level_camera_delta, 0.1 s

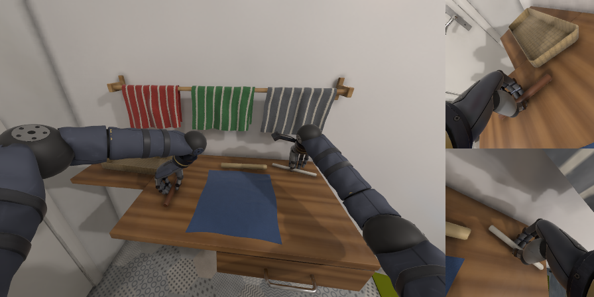R 301 409 596, 0 100 0, 35 0 94, 7, tips 16 35 124, 21 58 126, 4 57 125, -13 53 122, -27 53 109. L -183 409 470, 0 100 0, 98 0 -18, 13, tips 16 -32 124, 20 -61 126, 4 -59 125, -13 -56 122, -28 -58 110. Base. Head 5 28. Camera 1226, 0 47 88, 100 0 0

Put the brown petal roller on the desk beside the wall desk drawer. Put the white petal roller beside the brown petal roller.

R500486494500500500493t499516494i499489496m500497499r500498499l500501500 L507479497500503500488t499484495i500510497m500503498r500503499l500500500
